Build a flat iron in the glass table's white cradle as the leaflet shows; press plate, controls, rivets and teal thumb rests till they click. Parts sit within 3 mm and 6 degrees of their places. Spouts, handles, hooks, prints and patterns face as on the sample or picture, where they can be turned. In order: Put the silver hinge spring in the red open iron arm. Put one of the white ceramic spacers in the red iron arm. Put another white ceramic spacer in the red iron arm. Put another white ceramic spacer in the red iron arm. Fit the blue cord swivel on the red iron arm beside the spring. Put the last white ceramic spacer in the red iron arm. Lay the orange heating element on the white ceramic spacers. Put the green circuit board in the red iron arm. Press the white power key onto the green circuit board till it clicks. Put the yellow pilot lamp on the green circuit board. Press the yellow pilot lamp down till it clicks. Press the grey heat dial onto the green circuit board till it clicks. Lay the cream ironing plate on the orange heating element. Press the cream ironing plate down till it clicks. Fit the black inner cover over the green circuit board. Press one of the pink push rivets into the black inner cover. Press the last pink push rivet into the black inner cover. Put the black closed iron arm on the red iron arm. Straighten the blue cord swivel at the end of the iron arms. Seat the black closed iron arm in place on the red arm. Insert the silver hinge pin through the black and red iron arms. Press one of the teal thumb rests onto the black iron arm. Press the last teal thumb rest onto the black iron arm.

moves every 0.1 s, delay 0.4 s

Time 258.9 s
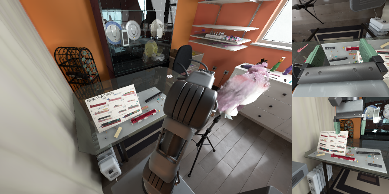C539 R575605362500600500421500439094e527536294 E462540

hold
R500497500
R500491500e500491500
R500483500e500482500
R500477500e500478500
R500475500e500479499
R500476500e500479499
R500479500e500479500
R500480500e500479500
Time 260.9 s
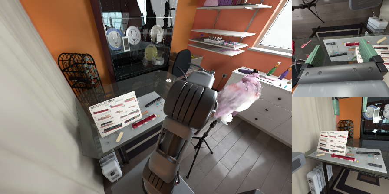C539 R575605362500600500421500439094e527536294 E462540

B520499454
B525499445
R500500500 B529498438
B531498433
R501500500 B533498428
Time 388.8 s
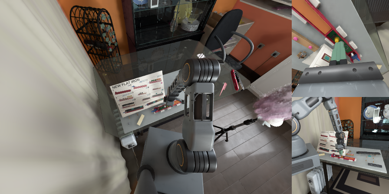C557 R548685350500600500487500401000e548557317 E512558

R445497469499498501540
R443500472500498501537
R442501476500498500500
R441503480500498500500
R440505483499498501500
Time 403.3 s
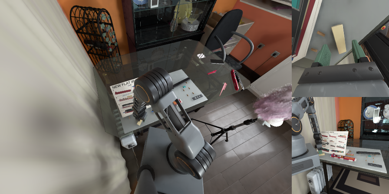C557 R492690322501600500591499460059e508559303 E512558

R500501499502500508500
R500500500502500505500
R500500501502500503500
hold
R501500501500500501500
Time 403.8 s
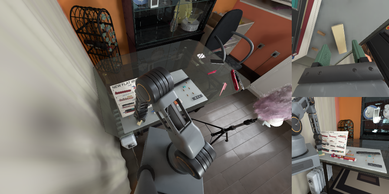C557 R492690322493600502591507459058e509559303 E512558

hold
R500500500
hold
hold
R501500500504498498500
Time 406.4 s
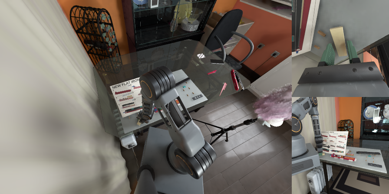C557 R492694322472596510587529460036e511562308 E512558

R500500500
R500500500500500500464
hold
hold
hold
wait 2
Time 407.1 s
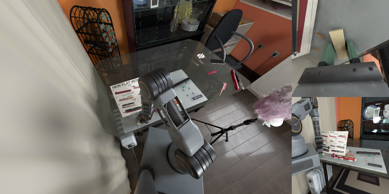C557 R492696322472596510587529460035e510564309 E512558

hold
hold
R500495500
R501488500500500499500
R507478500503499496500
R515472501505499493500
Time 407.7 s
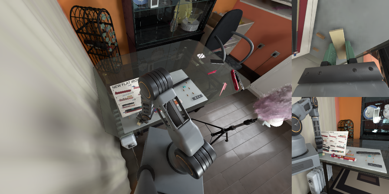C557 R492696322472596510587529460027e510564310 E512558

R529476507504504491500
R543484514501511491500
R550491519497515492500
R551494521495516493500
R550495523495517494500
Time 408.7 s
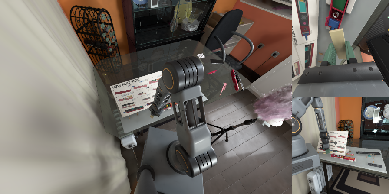C557 R523683333496599512577511437027e529551307 E512558

R547504531498514499500
R546505530498513499500
R545504530499512499500
R542505528499510500500
R531511520497507501500
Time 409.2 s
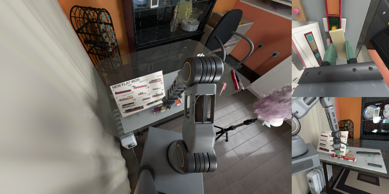C557 R548683348499600506555506416027e547553314 E512558

R518517511495504502500
R508517505
R503512502
R501506500
hold
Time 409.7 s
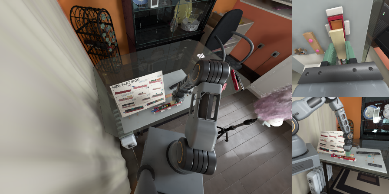C557 R568687361499600501539501408027e560562320 E512558

hold
hold
R499502500
R499504500
R499505500
R500504500
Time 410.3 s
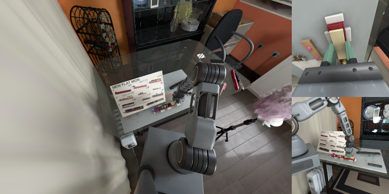C557 R570692362498600500538500408027e562567323 E512558

R500503500
R500502500
R500502500
hold
R500502500500500500500
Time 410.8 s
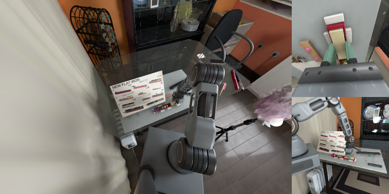C557 R570694362498600499538500408027e562569324 E512558

hold
R500503500
R500505500
R500507500
R500510500
R500513499
R500513499
hold
R500509499
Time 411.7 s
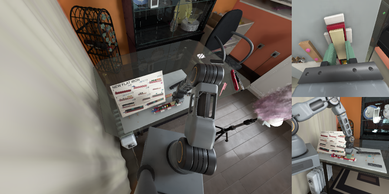C557 R570694362498600499538500408027e562569324 E512558

R500506499
R500503499
R500501499
hold
hold
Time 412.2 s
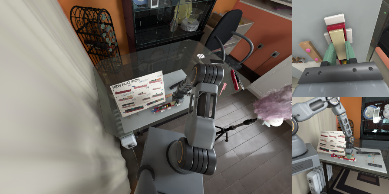C557 R570694362498600500538500408027e562569324 E512558

R500501499499500500510
R500501499499500500505
hold
hold
hold
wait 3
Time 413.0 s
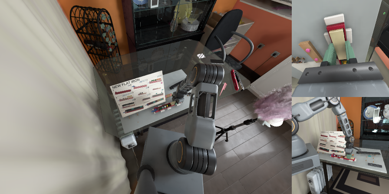C557 R570694362498600499538500408029e562569324 E512558

R500495500
R500492500
R500494500
hold
R500499501
R500499500500500500468
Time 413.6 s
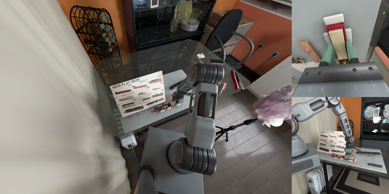C557 R570694362498600499538500408032e562569323 E512558

hold
hold
hold
hold
hold
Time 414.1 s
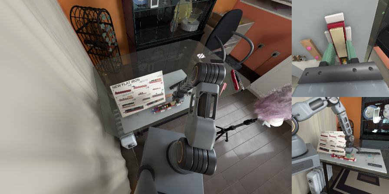C557 R570692362498600499538499408032e562567323 E512558

hold
hold
hold
hold
R500502500
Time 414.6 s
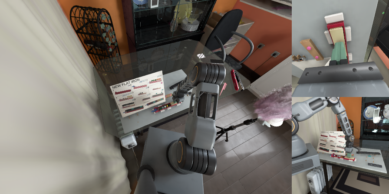C557 R570692362498600499538499408000e562567323 E512558

R500503500
R500504500
R500504500
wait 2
R500505500
R500507500
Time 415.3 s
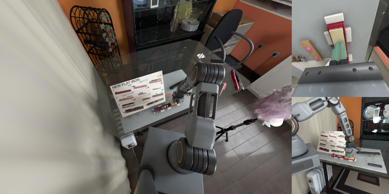C557 R570693362498600499538500408000e562568323 E512558

R500510500
R500513500
R500514499
R500513499
R500510499
R500507499
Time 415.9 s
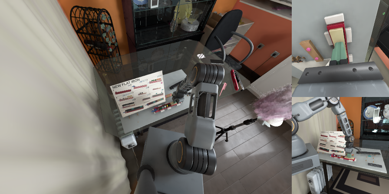C557 R570693362499600499538500408000e562569324 E512558

R500504499
R500502499
hold
hold
R500505499
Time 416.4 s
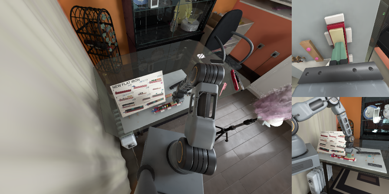C557 R570693362499600499538500408000e562568324 E512558

R500507500
R500510499
R500512499
R500513499
hold
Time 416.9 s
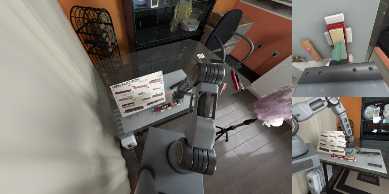C557 R570693362499600499538500408000e562568324 E512558

hold
R500514499
R500516499
hold
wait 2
R500517499
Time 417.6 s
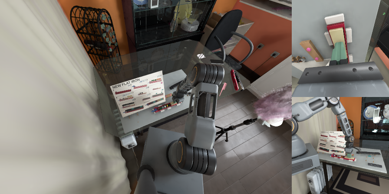C557 R570693363499600500538500408000e562569324 E512558

R500518499
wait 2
R500515499
R500512499
R500509499
R500506499
R500503499
R500501499
hold
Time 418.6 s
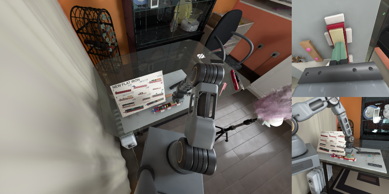C557 R570693363499600500538500408000e562569324 E512558

hold
R500497499
R500492500
R500489501
R501488501
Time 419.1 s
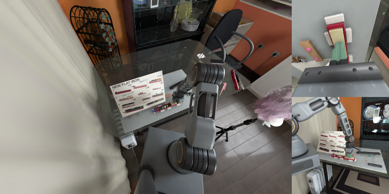C557 R570693362499600499538500408000e562568323 E512558

R508485505
R517482512500500500540
R530485521500500500540
R541490527500500499540
R549494528500500499540
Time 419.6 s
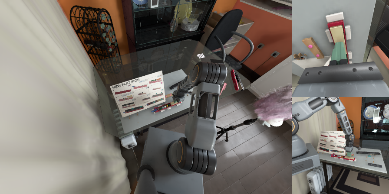C557 R570689362498600499538500408000e562565322 E512558

R551496524500500500540
R553499518501500500540
R555503511501500499540
R556507504501500499534
R554509500
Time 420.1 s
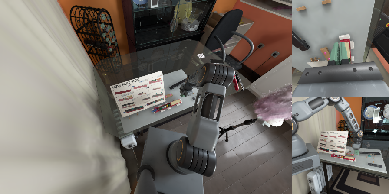C557 R587682373499600499538499408007e570568321 E512558

R546511498
R534512498500500499500
R518512499
R506511500
R500507500
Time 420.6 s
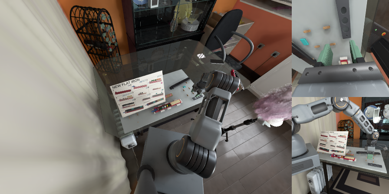C557 R617684378499600500538500408052e584581321 E512558

hold
hold
hold
R500504500500500500494
R500509500
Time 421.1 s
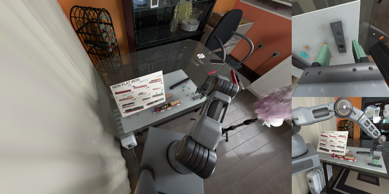C557 R626689378500600500538500408059e589589321 E512558

R500514500
R500517500500499500494
R501514501500499500494
R500510500500500500494
R500505500501500500493
hold
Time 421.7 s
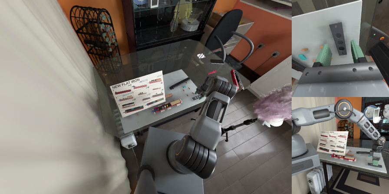C557 R626693378500600500538500408053e590591321 E512558

R500500500500500500500
R500499500500500500494
hold
R500500500500500500494
hold
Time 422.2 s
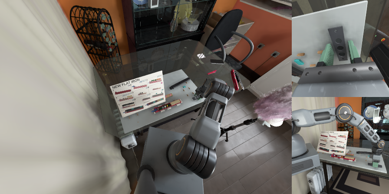C557 R626698378500600500539500408040e590595322 E512558

R500500500500500500494
hold
hold
hold
R500495500
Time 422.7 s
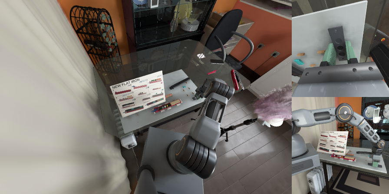C557 R626698378500600500539500408028e590595322 E512558

R498489500
R491484499
R480481498
R464482497
R451486496
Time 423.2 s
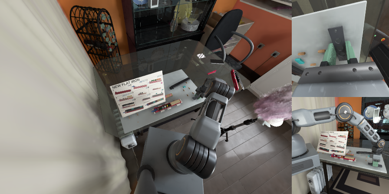C557 R626696378500600500539500408028e590594322 E512558

R444489495
R443489494
R443490491499501500500
R444493488
R444497484
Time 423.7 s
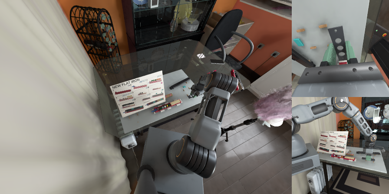C557 R609687376500600500539500408028e583580322 E512558

R445499480
R447502476
R449504474
R450506472
R453507472
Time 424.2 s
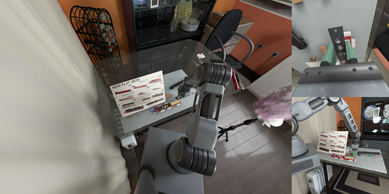C557 R578684370501600500538500408028e566567321 E512558

R461508476
R470509482
R483511490
R494511496
R500507500
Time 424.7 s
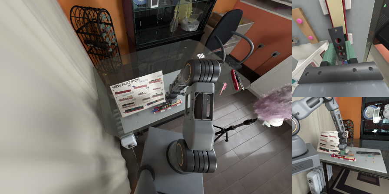C557 R551686355501600500538500408028e551560319 E512558

hold
R500500500
hold
R500501500
R501503500
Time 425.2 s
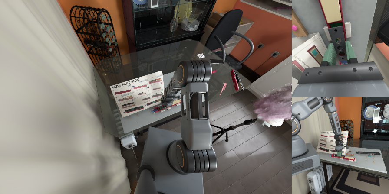C557 R545691352500600500538500408028e545562321 E512558

R501505501
R500506501
R500506501
R500506500
R500505500
R500503500
hold
